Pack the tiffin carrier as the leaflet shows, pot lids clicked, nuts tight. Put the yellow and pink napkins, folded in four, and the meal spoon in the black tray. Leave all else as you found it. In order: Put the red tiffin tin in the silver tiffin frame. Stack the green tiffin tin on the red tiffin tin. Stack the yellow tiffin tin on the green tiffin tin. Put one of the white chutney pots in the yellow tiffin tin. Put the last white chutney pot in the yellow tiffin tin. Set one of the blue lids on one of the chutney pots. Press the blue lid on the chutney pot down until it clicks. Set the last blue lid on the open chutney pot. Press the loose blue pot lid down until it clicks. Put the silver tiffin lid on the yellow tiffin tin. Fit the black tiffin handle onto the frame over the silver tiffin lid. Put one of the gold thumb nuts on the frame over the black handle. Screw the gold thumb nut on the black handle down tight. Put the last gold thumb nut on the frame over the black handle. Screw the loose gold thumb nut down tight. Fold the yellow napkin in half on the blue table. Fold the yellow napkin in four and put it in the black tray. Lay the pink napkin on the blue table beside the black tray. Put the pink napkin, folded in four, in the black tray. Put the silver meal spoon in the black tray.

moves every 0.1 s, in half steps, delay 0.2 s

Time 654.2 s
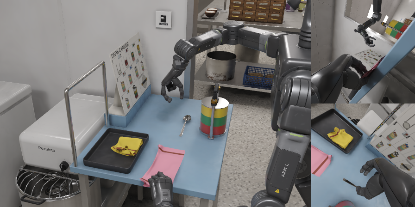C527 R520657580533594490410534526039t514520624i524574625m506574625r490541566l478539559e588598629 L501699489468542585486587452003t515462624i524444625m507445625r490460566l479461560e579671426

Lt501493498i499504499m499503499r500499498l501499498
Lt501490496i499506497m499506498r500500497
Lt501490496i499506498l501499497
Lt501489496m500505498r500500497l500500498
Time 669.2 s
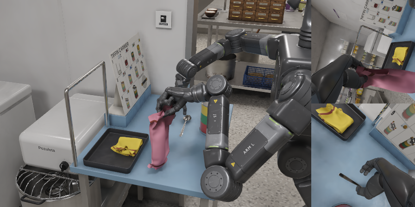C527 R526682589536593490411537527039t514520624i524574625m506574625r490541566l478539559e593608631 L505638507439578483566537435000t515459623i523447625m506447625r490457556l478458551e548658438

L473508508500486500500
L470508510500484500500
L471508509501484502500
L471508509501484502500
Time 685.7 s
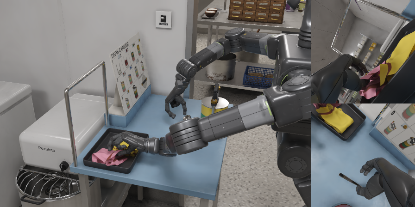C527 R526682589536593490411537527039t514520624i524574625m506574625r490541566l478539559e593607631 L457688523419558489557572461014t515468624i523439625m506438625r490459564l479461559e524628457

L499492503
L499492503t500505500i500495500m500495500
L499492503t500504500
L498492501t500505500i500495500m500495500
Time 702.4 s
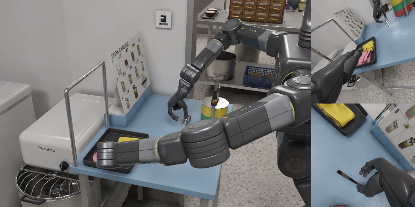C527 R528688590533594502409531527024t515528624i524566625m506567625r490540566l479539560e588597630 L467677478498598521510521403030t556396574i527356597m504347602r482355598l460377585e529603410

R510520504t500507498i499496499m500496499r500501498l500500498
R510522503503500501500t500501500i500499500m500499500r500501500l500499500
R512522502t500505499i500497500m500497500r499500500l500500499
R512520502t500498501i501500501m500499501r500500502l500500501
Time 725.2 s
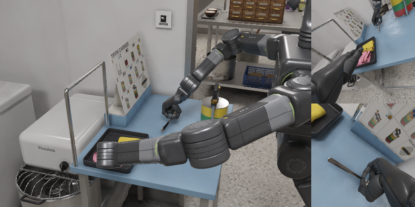C527 R518696602512599503413509549000t518537607i520551608m506545564r490543557l478541552e591608630 L467677478498598521510521403030t556396574i527356597m504347602r482355598l460377585e529603410

R500492500
R499486498501502502500
R497480499
R497476499501504502500
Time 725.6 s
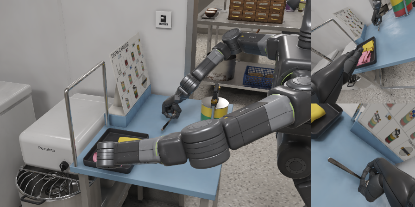C527 R518695602512599503414508550000t518537607i520551608m506545564r490543556l478542551e591608630 L467677478498598521510521403030t556396574i527356597m504347602r482355598l460377585e529603410

R495474498501504504500
R495474498503504503500
R495474498503504503500
R497474497501504502500
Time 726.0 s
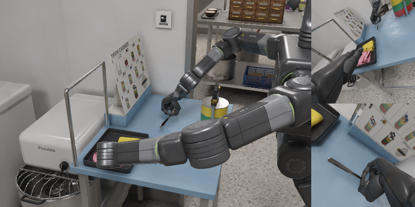C527 R517690601510599505415506552000t518537607i520551608m506545564r490543556l478542551e591606630 L467677478498598521510521403030t556396574i527356597m504347602r482355598l460377585e529603410

R497476497501504502500
R497480499501504502500
R497484499501502502500
R499488498501502502500
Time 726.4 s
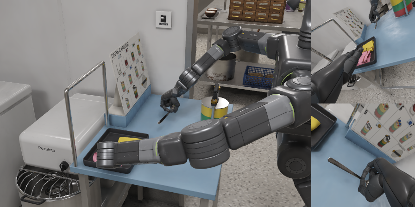C527 R516686601509600505416504555000t518537607i520551608m506545564r490543556l478542551e590605630 L467677478498598521510521403030t556396574i527356597m504347602r482355598l460377585e529603410

hold
R502496499
hold
hold
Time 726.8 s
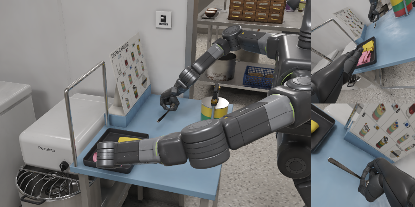C527 R515684601508600505417504555000t518537607i520551608m506545564r490543556l478542551e590604630 L467677478498598521510521403030t556396574i527356597m504347602r482355598l460377585e529603410

B500500504
B499500515
B497499532
B496499547
Ri500497499m500500499l500500499 B496499558
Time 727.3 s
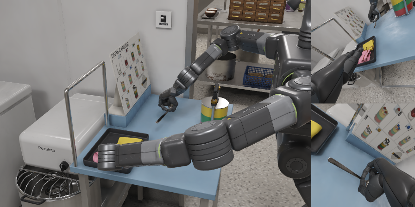C527 R511684596508600506414504551000t518537607i520551608m506545564r490543556l478542551e585604629 L469677471497598521514521403030t556396574i527356597m504347602r482355598l460377585e534603406

B495499565
B495499568
B495499567
B495498559
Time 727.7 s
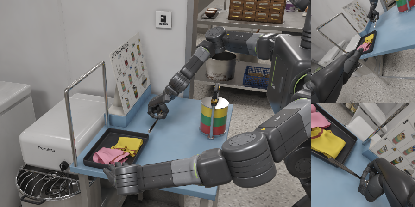C527 R498684574506600507406504534000t518537607i519551608m506545563r490543556l478542551e564604620 L481677443493598520533521408030t556396574i527356597m504347602r482355598l460377585e556603392

B496499549
B497499535
B499500519
hold
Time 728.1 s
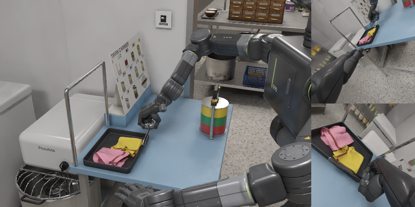C527 R491684555505600508402504519000t518537607i519551608m506545563r490543556l478542550e549604611 L493677423490598519546521414030t556396574i527356597m504347602r482355598l460377585e576603384

hold
hold
hold
hold
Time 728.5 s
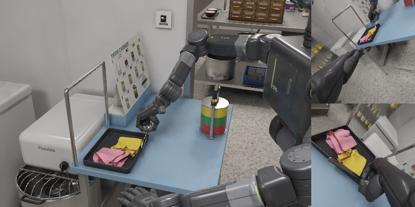C527 R490684554505600508402504518000t518537607i519551608m506545563r490543556l478542550e548604610 L494677422490598519547521414030t556396574i527356597m504347602r482355598l460377585e577603383

R492496502500502502500
R480498504500506502500
R468498503502510504500
R460498503502512506500
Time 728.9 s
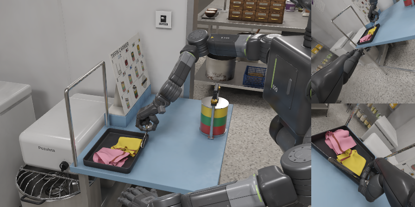C527 R488684554505600508402503520000t518537607i519551608m506545563r490543556l478542550e547604609 L494677422490598518547521414030t556396574i527356597m504347602r482355598l460377585e577603383

R456498503502512506500
R456498505502512506500
R458496505502512506500
R458496505502512506500
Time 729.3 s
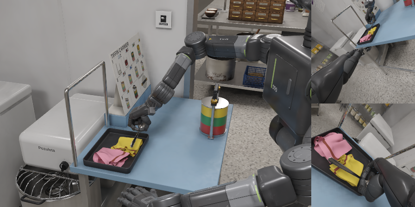C527 R479684555502600509404499529000t518537607i519551608m506545563r490543556l478542550e544606604 L494677422490598519547521414030t556396574i527356597m504347602r482355598l460377585e577603383

R456498505502512506500
R456498505502512506500
R458500505502512506500
R460502505502512506500 L502498502
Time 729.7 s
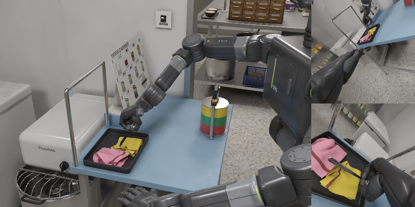C527 R469684555499599510407495537000t518537607i519551608m506545563r490543556l478542550e540607598 L494677422490598518547521414030t556396574i527356597m504347602r482355598l460377585e577603383

R464506505502510506500
R466508505502510504500
R468510505502508504500
R466510503502508506500
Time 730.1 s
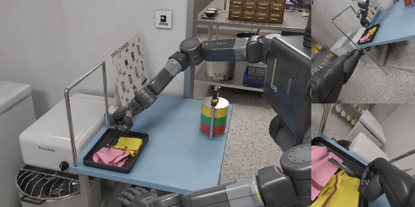C527 R461686556497599512411492544000t518537607i519551608m506545563r490543556l478542550e538609592 L494677422490598518547521414030t556396574i527356597m504347602r482355598l460377585e577603383

R468510503502508506500
R470512505502510504500
R472510505502508504500
R474508503502506504500
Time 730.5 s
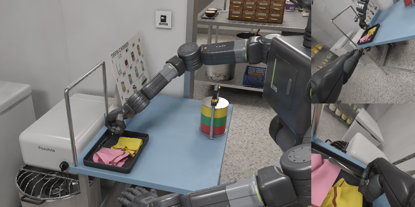C527 R453689557494599513414488550000t518537607i519551608m506545563r490543556l478542550e536613584 L494677422490598519547521414030t556396574i527356597m504347602r482355598l460377585e577603383

R482506504502506504500
R490504504
R496500502t500506496i500498500
hold
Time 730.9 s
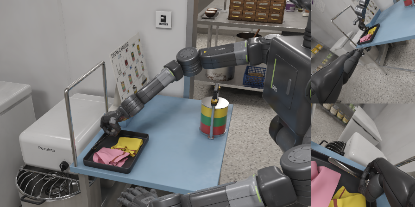C527 R449691557493599515416486553000t518537607i519551608m506545563r490543556l478542550e535615578 L494677422490598519547521414030t556396574i527356597m504347602r482355598l460377585e577603383

hold
hold
R500502500
R498506496
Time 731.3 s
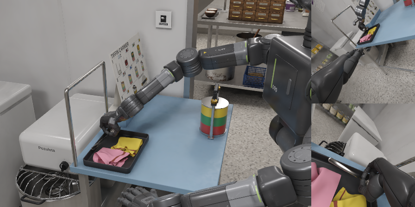C527 R449691557493599515416486553000t517537606i519552609m506545563r490543556l478542550e535615578 L494677422490598519547521414030t556396574i527356597m504347602r482355598l460377585e577603383

R498510492
R498514492
R500514494
R500514498
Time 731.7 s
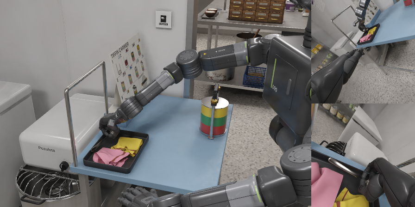C527 R448693556493599515416486553000t517537606i519552609m506545563r490543556l478542550e534617575 L494677422490598519547521414030t556396574i527356597m504347602r482355598l460377585e577603383

R500512500
R502512502
R502510502
R502510502
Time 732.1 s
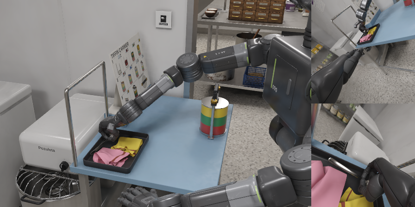C527 R447697555493599515416486553000t517537606i519552609m506545563r490543556l478542550e535619573 L494677422490598519547521414030t556396574i527356597m504347602r482355598l460377585e577603383

R502508502
R502504500
hold
hold
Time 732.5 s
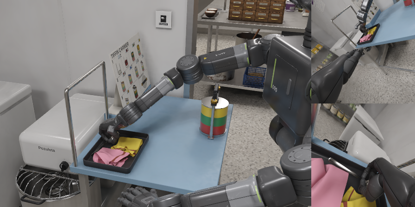C527 R447699555493599515416486553000t517537606i519552609m506545563r490543556l478542550e535620571 L494677422490598519547521414030t556396574i527356597m504347602r482355598l460377585e577603383

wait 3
R504498504
hold
hold
R502496502
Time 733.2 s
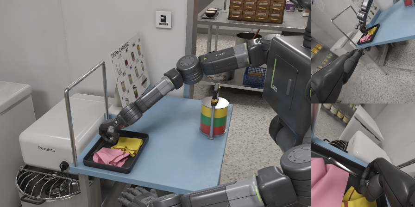C527 R448699556493599515416486553000t518537606i519552609m506545563r490543556l478542550e535620572 L494677422490598519547521414030t556396574i527356597m504347602r482355598l460377585e577603383

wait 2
Rt500503498i500499499
Rt501500500i500499500
Rt500499500i500501500
Rt500498500i500502501
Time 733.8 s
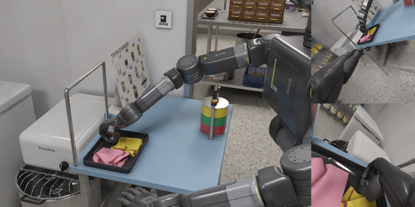C527 R448699556493599515416486553000t518537607i519552608m506545563r490543556l478542550e535620572 L494677422490598519547521414030t556396574i527356597m504347602r482355598l460377585e577603383

Ri500502500
R504498500
Rt500501500i500503500m500499505r500498503l501498504
R502498502t500502500i500503500m500499506r500497504l500499503
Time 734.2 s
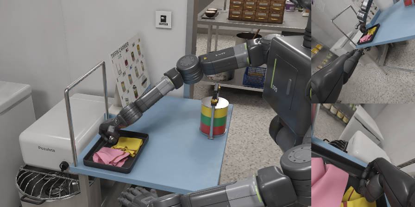C527 R448699556493599515416486553000t518535607i519554609m506545563r490543556l478542550e535620572 L494677422490598519547521414030t556396574i527356597m504347602r482355598l460377585e577603383

Rt500499500i499505499m500500506r500498506l501498505
Rt500499500m500500506
R504498500m500499505r500500503
Rr500500502l500500502
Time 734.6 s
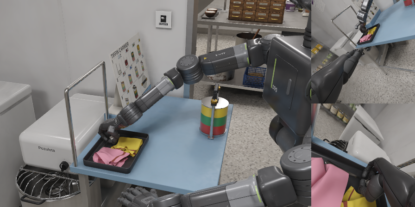C527 R448699556493599515416486553001t518535607i518558608m506544570r490540562l478539556e535620572 L494677422490598519547521414030t556396574i527356597m504347602r482355598l460377585e577603383

R504498502t500497500i500503500m500500502r500500502
Rr500500502l500500502
Ri500502500r500500502
Rm500500501l500500502
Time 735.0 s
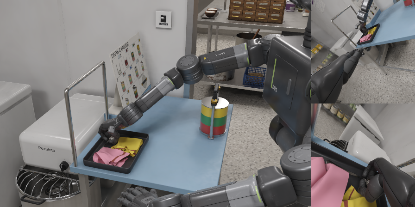C527 R448699555493599515416486553004t517533607i518561608m506543573r490540564l478539558e535620572 L494677422490598519547521414030t556396574i527356597m504347602r482355598l460377585e577603383

R504490502t500498500i500501500l501500501
R506480502
R508468502t500498500i499502500
R508462500
R510458500t500499500
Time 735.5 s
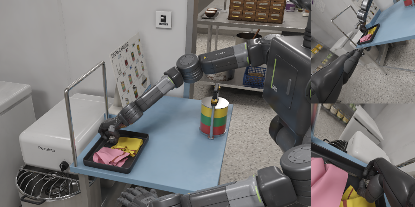C527 R448696555493599515416486553007t517531607i518563608m506543574r490540566l479539559e535618575 L494677422490598519547521414030t556396574i527356597m504347602r482355598l460377585e577603383

R512458500t500499500i500501500
R516464500500498500500t500496500i500503500
R518470500500496500500
R520476501498496498500t499495500i499504500
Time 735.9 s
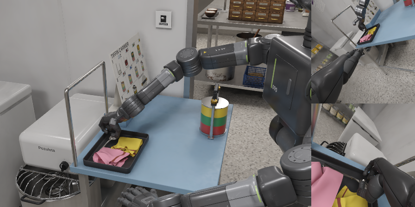C527 R450688555492599515416486553009t517530606i518564608m506543574r490540566l479539559e534613580 L494677422490598519547521414030t556396574i527356597m504347602r482355598l460377585e577603383

R522478503498496498500i499504500
R526480501498494500500t499496500i499505500
R526482501500494500500t500496500
R526482501500496498500t500496500i500504499
